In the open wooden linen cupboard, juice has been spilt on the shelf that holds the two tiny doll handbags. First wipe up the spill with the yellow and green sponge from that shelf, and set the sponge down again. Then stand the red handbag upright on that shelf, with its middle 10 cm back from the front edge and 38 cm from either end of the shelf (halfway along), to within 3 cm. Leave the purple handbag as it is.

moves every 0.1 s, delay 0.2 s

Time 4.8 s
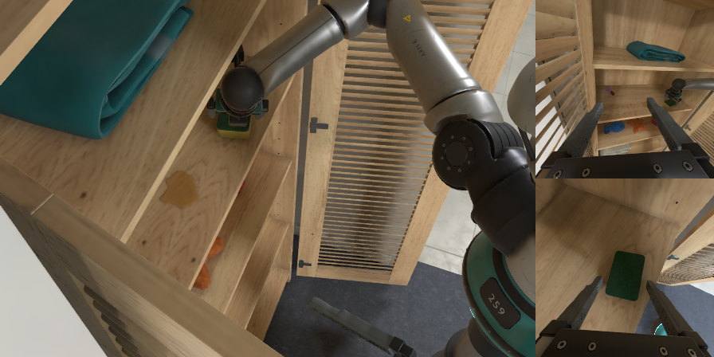C555 R481733453490586550600509505080e545659451 L505655311425530559555478580080e572694245

R500506507501504499500
R500512514501507497500
R500515514500505497500
R500515510500503498500
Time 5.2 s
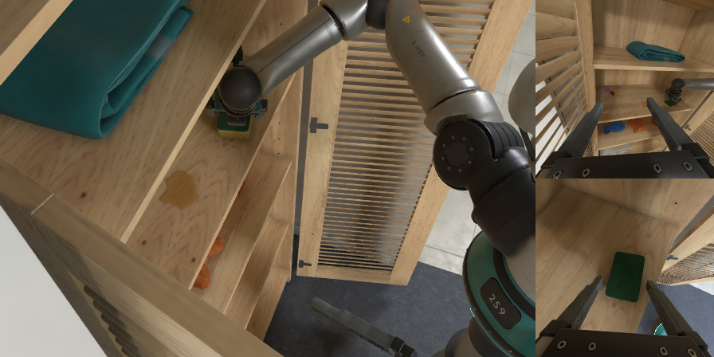C555 R481734454492586551600508502080e544660451 L506655311425530560555478580080e572694245

R501511505
R500506501
hold
hold
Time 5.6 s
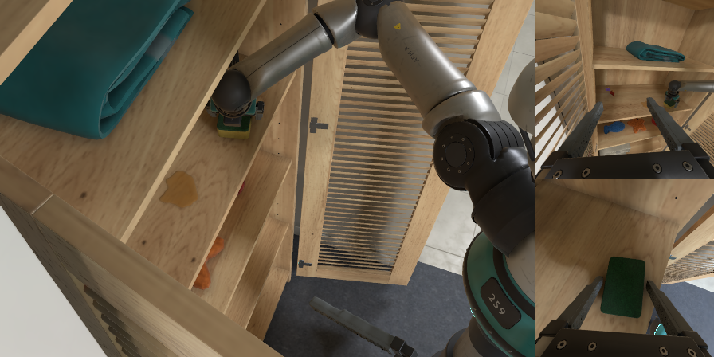C555 R482740459498586552600504497080e542664451 L506655311425530560555478580080e572694245

R500500500
hold
R500500500500500500460
R500500500500500500460
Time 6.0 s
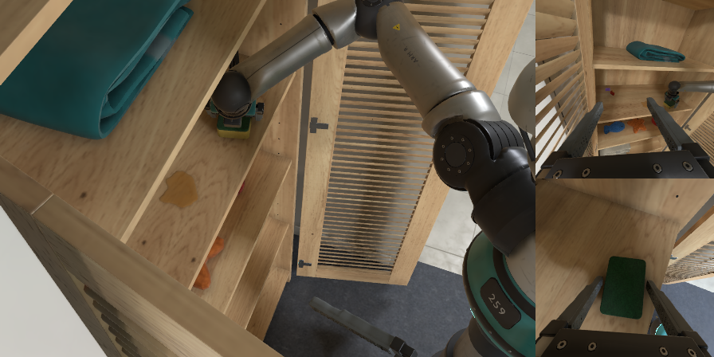C555 R482740459498586552600505497080e542664451 L506655311425530560555478580080e572694245

R500500500500500500460
R500500500500500500464
hold
hold
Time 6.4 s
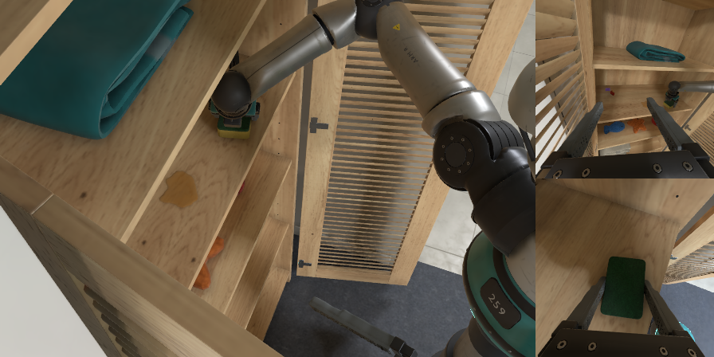C555 R482740459498586552600505497061e542664451 L506655311425530560555478580080e572694245

R500500500
hold
hold
R500501500500500500497
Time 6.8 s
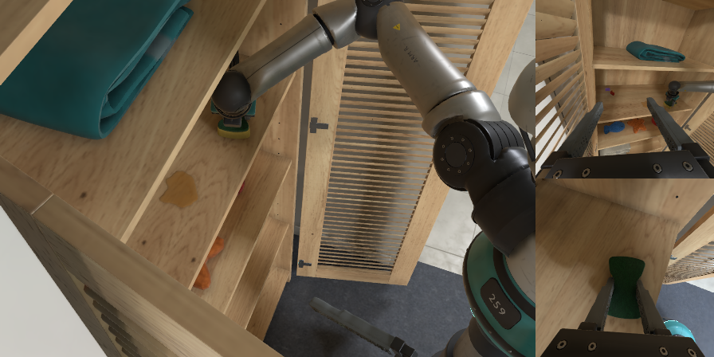C555 R482740459498586552600505497036e542664451 L506655311425530560555478580080e572694245

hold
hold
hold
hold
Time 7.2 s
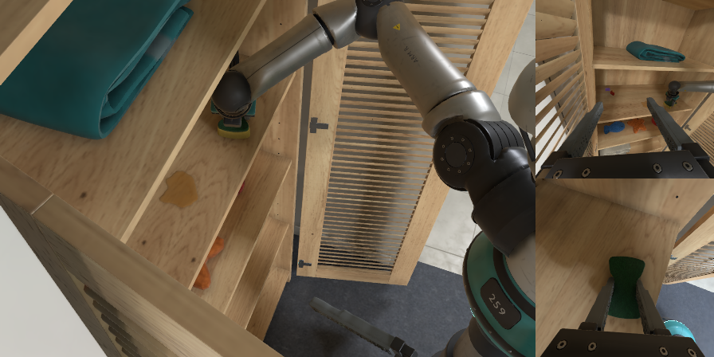C555 R481740459498585552600505497036e542664451 L506655311425530560555478580080e572694245

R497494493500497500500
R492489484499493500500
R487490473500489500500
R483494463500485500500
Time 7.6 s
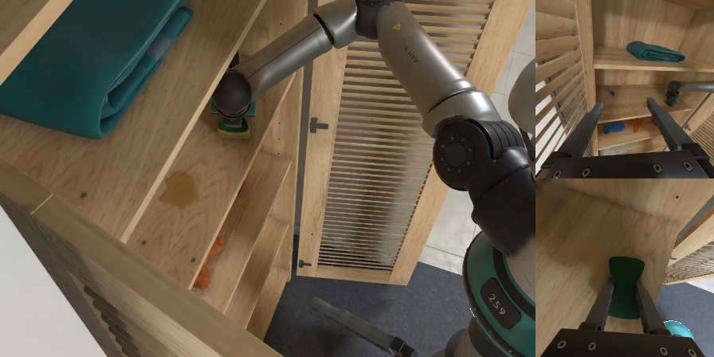C555 R481739458497586552600505499036e542664451 L506655311425530560555478580080e572694245

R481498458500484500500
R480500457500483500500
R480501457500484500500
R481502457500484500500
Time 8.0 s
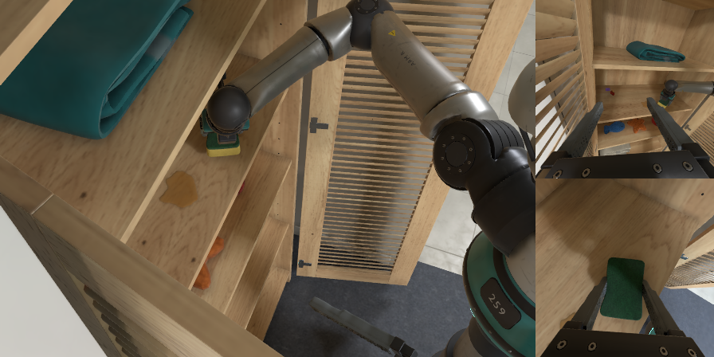C555 R474736443486586549598505519059e538670449 L506655311425530559555478580080e572694245

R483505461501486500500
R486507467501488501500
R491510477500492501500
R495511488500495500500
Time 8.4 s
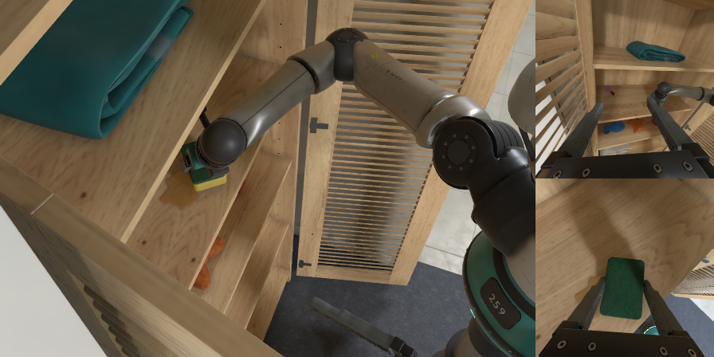C555 R467737426476586545592504540064e531684443 L505655311425530559555478580080e572694245

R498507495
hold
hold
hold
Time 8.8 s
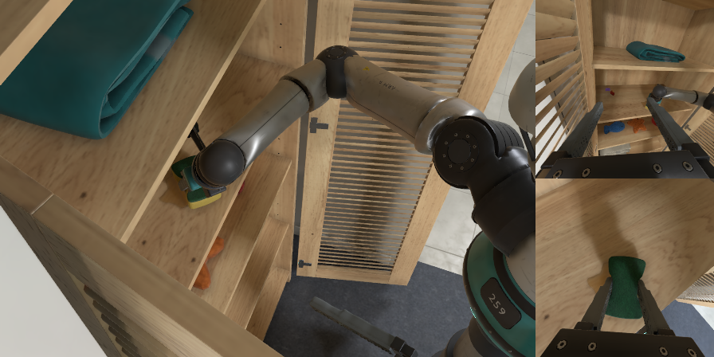C555 R463741417471585543587505549037e528688440 L506655311425530559555478580080e572694245

R491502494
R481503489
R475503486
R473502486
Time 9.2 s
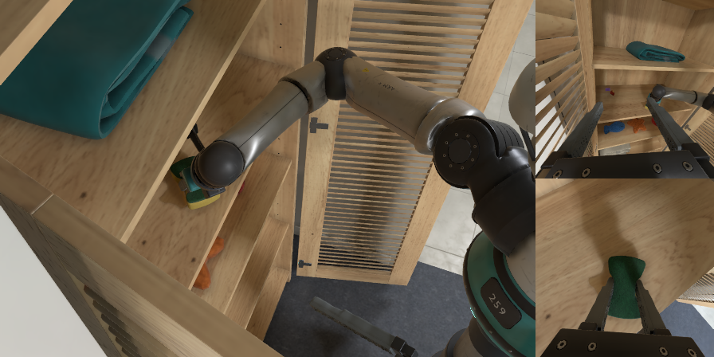C555 R462741416471585543587505549036e527690439 L506655311425530559555478580080e572694245

R474502487
R475502491
R479502503
R487502515
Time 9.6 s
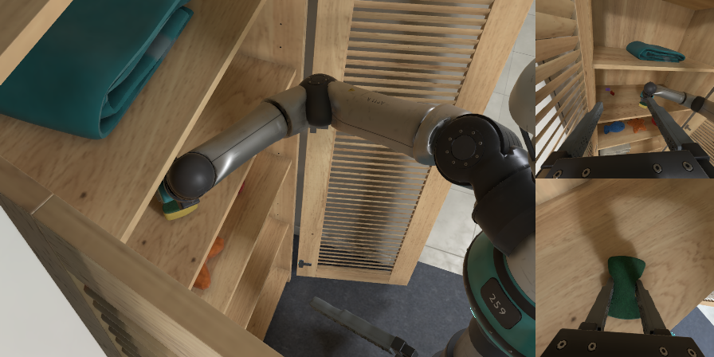C555 R451741411471586543587504549036e519695429 L506655311425530559555478580080e572694245

R502502521
R516502521
R525502518
R527502516
